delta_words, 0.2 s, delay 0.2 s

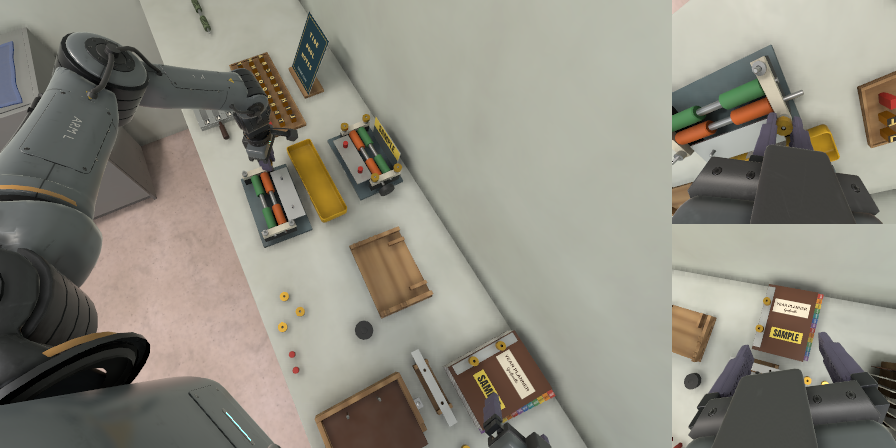R 338 700 -127, 38 82 43, 75 0 -66, 94. L -200 824 515, 0 100 0, 18 0 98, 22. Base. Head 42 69. Camera 902, 0 93 36, 100 0 0

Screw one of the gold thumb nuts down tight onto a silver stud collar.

R right 0 L up 2 cw 15 close 22 B500500500
